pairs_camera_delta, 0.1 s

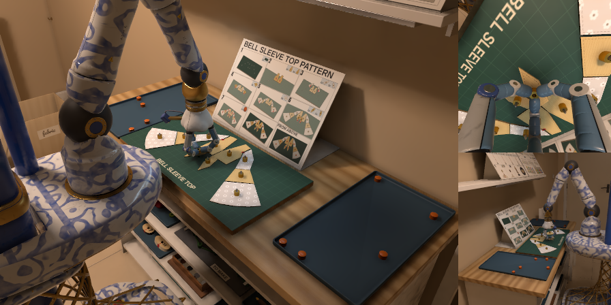R -91 -1 1197, 0 84 55, 52 -47 71, 9, tips 0 -13 132, 11 6 132, -11 6 131. Base. Camera 693, 0 -83 -55

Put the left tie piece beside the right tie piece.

position x=+0 y=+9 z=+5 grip=-9 thumb thumb_x=+0 thumb_y=+5 thumb_z=-3 index index_x=-7 index_y=-5 index_z=-5 middle middle_x=+7 middle_y=-4 middle_z=-5 | base forward=+0 left=+0 turn_left=+0.0
